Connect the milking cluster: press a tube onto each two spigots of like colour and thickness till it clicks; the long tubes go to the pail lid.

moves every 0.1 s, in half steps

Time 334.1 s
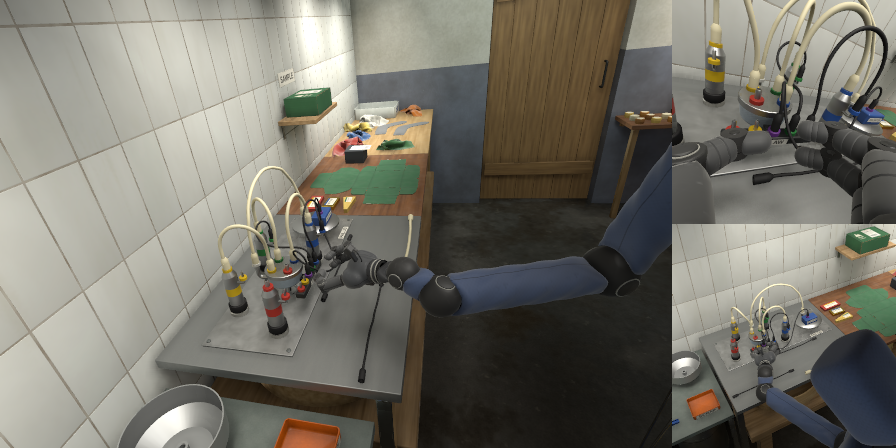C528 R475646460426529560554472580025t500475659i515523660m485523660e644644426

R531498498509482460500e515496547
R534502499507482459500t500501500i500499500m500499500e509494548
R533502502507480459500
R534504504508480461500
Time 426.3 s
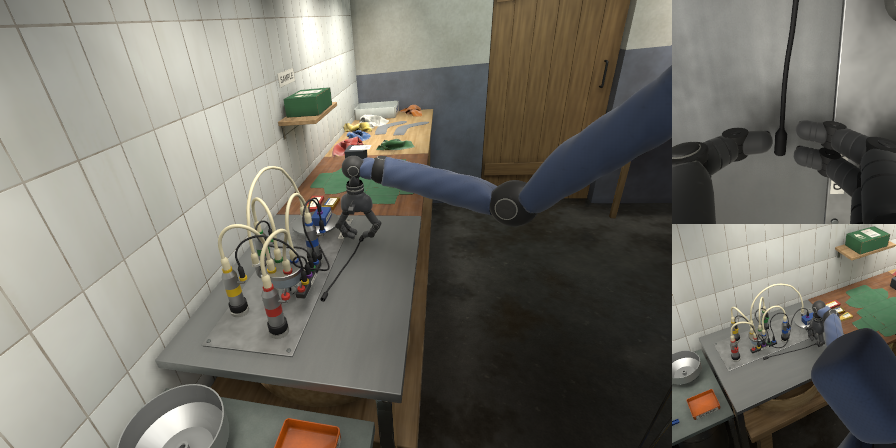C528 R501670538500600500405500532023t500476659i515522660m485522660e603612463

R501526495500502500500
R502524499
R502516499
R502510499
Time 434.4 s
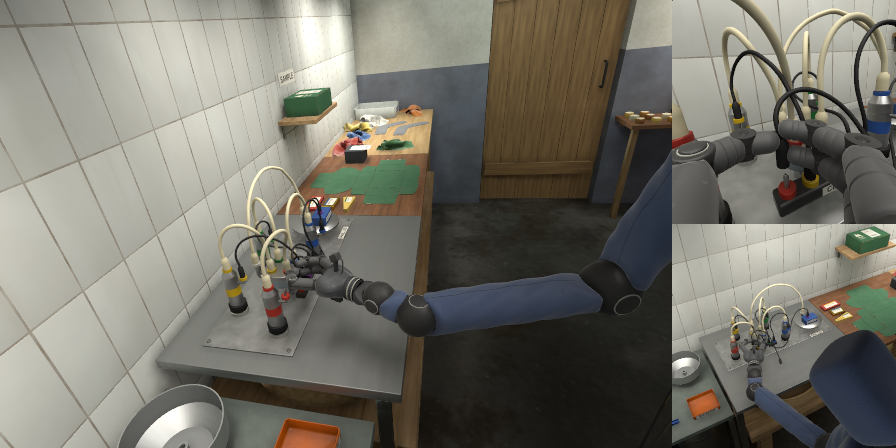C528 R455641454420502560560516579002t500484659i515503660m485514661e633642409

Rt500512493i500492495
hold
hold
hold
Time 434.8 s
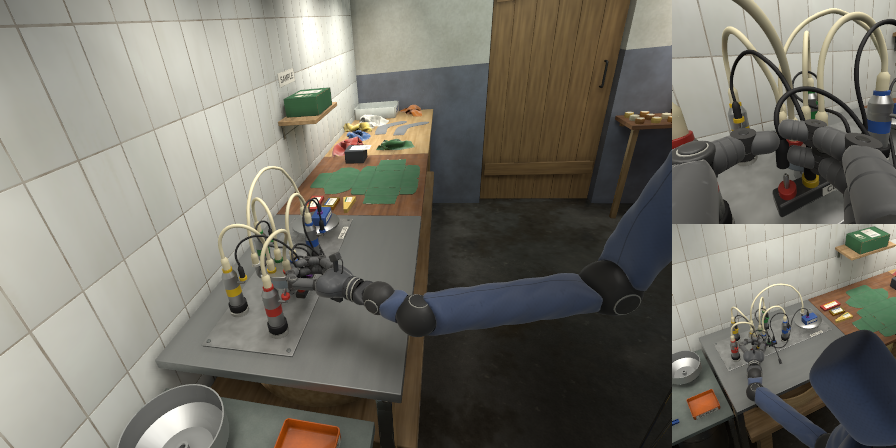C528 R455641454420502560560516579003t500484659i515504660m485514661e633642409

hold
hold
hold
hold
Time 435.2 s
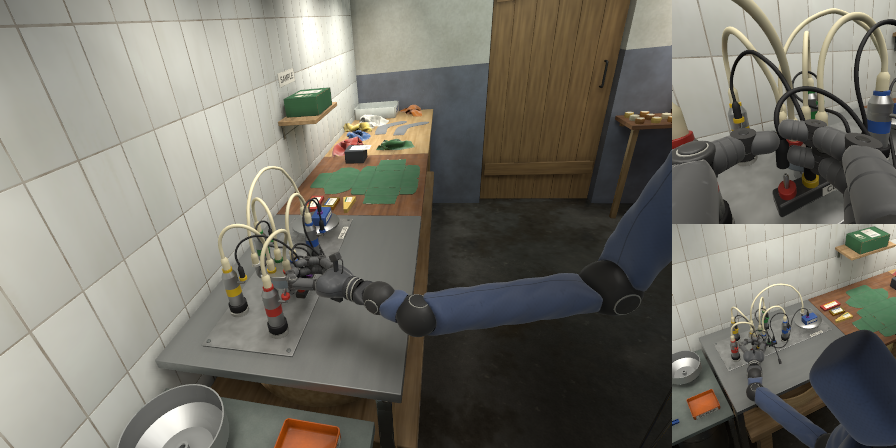C528 R455641454420502560560516579003t500484659i515504660m485514661e633642409

hold
hold
hold
hold
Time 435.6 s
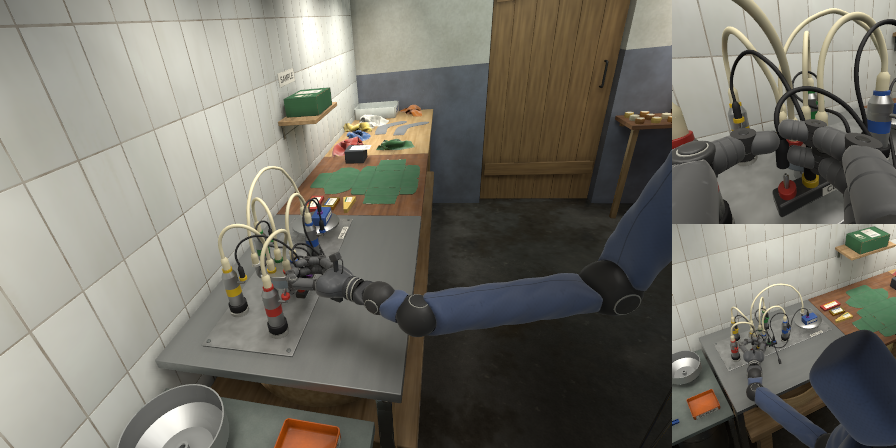C528 R455641454420502560560516579003t500484659i515504660m485514661e633642409

R503498498503500498500
R505502497509500495500
R505504497509500495500
R503504498507500496500
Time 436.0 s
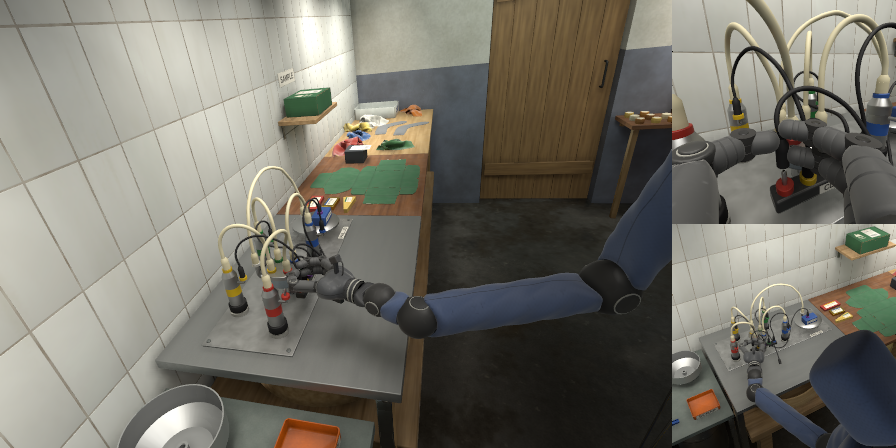C528 R455642453420502560560511579003t500484659i515504660m485514661e634642410

R503504498
R503506498
R502506499
R502506499
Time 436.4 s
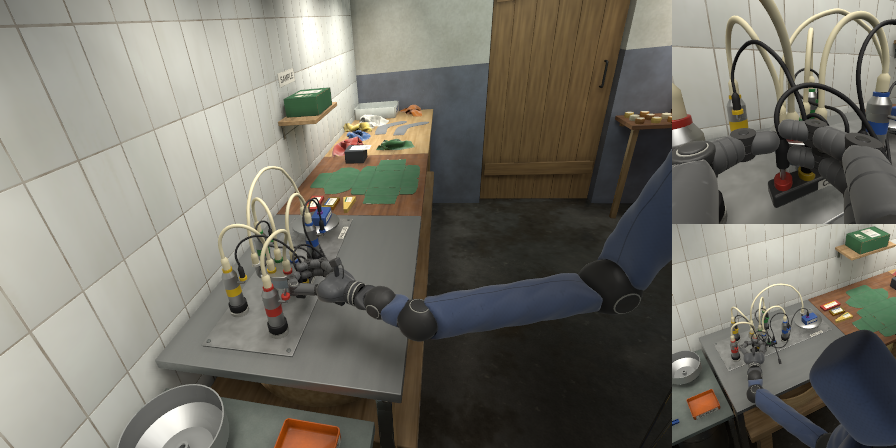C528 R456644453420502560560509579003t500484659i515504660m485514661e634642410

R501506497
R502508496
R503508498e494498506
R502510499t500513492i500491494m500488494
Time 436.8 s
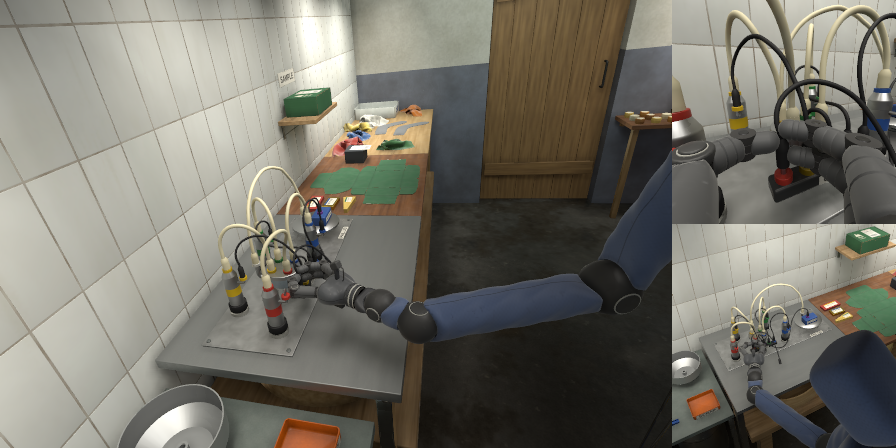C528 R456646453420501560560509579003t500484659i515504660m485514661e633642410

R502512499t500515491i500489493m500487493
R502512499t500517489i500487492m500485492
R502512499t500519488i500486491m500483491
R502516499499500498500t500521486i500484490m500482490
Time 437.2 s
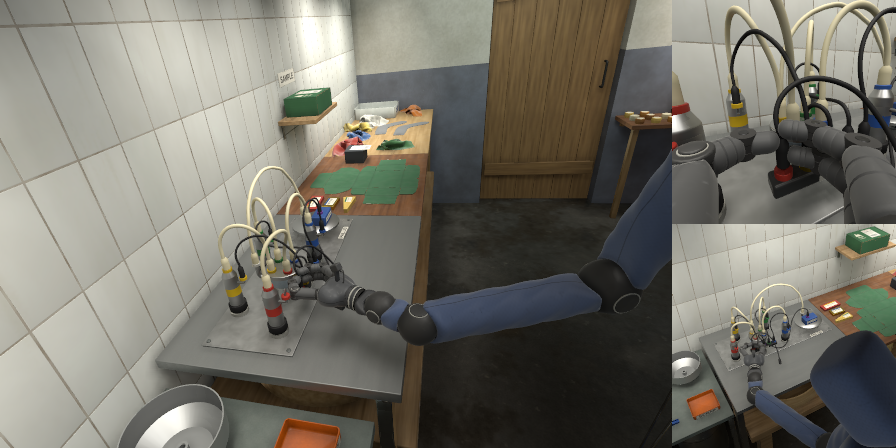C528 R455647453420501560560509579002t500484659i515503660m485514661e633642410

R502518499t500523485i500483489m500480489
R502522499
R502522499
R503520498
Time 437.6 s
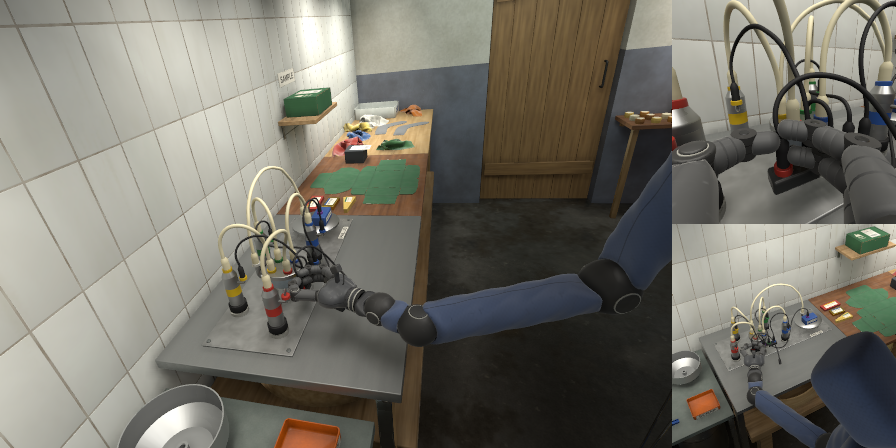C528 R455649453420502560560510579002t500484659i515503660m485514661e633642410

R503524498
R503528498
R504532500
R504536500
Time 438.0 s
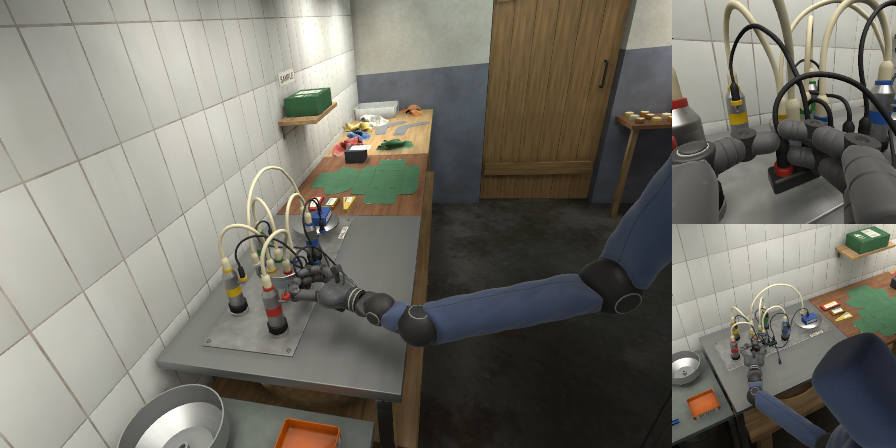C528 R455649453420502560560510579002t500484659i515503660m485514661e632642410

R500500500500500500500
R502498499
hold
hold
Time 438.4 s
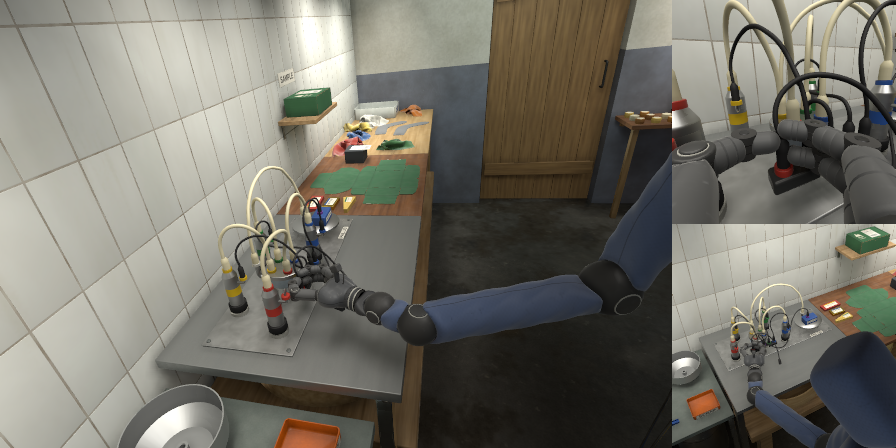C528 R455649453420502560560510579002t500484659i515503660m485514661e633642410

hold
hold
R503496498502500499500
R503492498
